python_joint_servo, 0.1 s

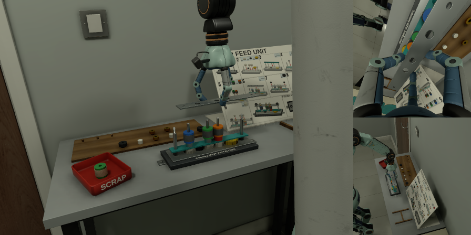R joints -4 14 117 -2 41 9, 405 26 162, 0 -1 -100, 100 -5 0, 54, tips 0 -26 147, 34 21 146, -33 22 147. Torso joints 271. Base. Camera -199 371 357, 89 -31 -34, -36 -93 -7
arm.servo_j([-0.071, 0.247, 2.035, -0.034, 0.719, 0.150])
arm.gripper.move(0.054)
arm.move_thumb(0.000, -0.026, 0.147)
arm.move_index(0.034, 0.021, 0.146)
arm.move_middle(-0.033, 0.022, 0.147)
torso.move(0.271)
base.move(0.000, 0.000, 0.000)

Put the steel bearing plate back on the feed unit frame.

arm.servo_j([-0.126, 0.280, 2.027, -0.034, 0.698, 0.187])
arm.gripper.move(0.040)
arm.move_thumb(0.000, -0.018, 0.145)
arm.move_index(0.033, 0.015, 0.146)
arm.move_middle(-0.032, 0.016, 0.146)
